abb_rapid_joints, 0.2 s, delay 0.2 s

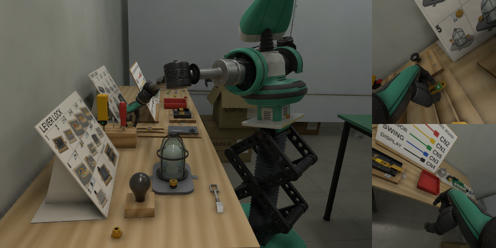R joints -33 116 35 108 102 -38 4, 539 -267 158, 1 0 -100, 87 49 1, 34, tips 15 13 125, 15 80 126, 6 44 74, -10 40 66, -21 39 59. L joints 104 76 -114 106 47 -61 92, 534 413 38, 7 -8 -99, -73 -69 1, 12, tips 15 -28 124, 15 -67 126, 7 -44 71, -10 -40 63, -21 -39 57. Torso joints 222. Base. Camera -545 1264 488, 61 -73 -31, -76 -65 4
T_ROB_R: MoveAbsJ [-33.5,115.7,35.3,107.7,102.4,-37.9,4.1], vmax, fine, tool0;
T_ROB_R: g_MoveTo 34.1;
T_ROB_R: Set_thumb [15.5,12.7,124.7];
T_ROB_R: Set_index [15.0,79.8,125.6];
T_ROB_R: Set_middle [6.1,43.8,74.0];
T_ROB_R: Set_ring [-9.6,40.3,66.0];
T_ROB_R: Set_little [-21.2,38.7,59.2];
T_ROB_L: MoveAbsJ [103.9,76.0,-113.5,105.9,47.0,-61.2,91.6], vmax, fine, tool0;
T_ROB_L: g_MoveTo 12.3;
T_ROB_L: Set_thumb [15.0,-28.3,124.3];
T_ROB_L: Set_index [14.7,-67.4,125.6];
T_ROB_L: Set_middle [6.5,-43.8,71.0];
T_ROB_L: Set_ring [-10.0,-39.7,63.1];
T_ROB_L: Set_little [-20.8,-38.9,56.9];
Set_torso [221.9];
Set_base [0.0,0.0,0.0];

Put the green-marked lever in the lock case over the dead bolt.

T_ROB_R: g_MoveTo 34.3;
T_ROB_R: Set_thumb [15.4,12.8,124.7];
T_ROB_R: Set_index [15.9,80.5,125.6];
T_ROB_R: Set_middle [6.1,43.9,74.1];
T_ROB_R: Set_ring [-9.7,40.4,65.4];
T_ROB_R: Set_little [-21.0,38.7,58.9];
T_ROB_L: MoveAbsJ [105.2,80.8,-111.8,111.4,49.8,-56.3,77.7], vmax, fine, tool0;
T_ROB_L: g_MoveTo 0.0;
T_ROB_L: Set_thumb [14.9,-35.9,122.3];
T_ROB_L: Set_index [15.8,-59.4,123.5];
T_ROB_L: Set_middle [6.6,-43.9,65.9];
T_ROB_L: Set_ring [-9.9,-40.7,58.2];
T_ROB_L: Set_little [-20.8,-39.7,52.9];
